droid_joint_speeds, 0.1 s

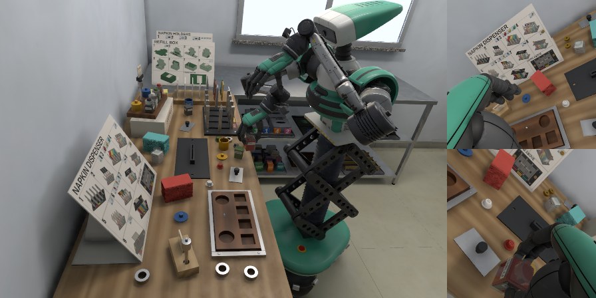R joints 71 16 -76 115 30 -105 84, 424 60 135, 0 0 -100, 100 -2 0, 35, tips 15 21 124, 24 71 125, 7 71 125, -10 42 56, -22 41 51. L joints 99 54 -51 121 77 -107 58, 443 178 390, 0 -1 -100, -100 0 0, 96, tips 15 12 123, 21 -106 124, 4 -106 125, -13 -107 122, -28 -104 102. Torso joints 236. Base. Camera 843 1049 751, -25 -81 -53, -96 26 7

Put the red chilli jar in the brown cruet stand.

[-0.09, -0.35, -0.17, -0.28, -0.19, 0.06, 0.10, 0.79, 0.000, 0.000, 0.000, 0.000, 0.000, 0.000, 0.000, 0.000, 0.000, 0.000, 0.000, 0.000, 0.000, 0.000, 0.000, 0.01, -0.01, -0.01, -0.01, -0.01, 0.00, 0.00, 0.00, 0.000, 0.000, 0.000, 0.000, 0.000, 0.000, 0.000, 0.000, 0.000, 0.000, 0.000, 0.000, 0.000, 0.000, 0.000, -0.001, 0.000, 0.000, 0.00]
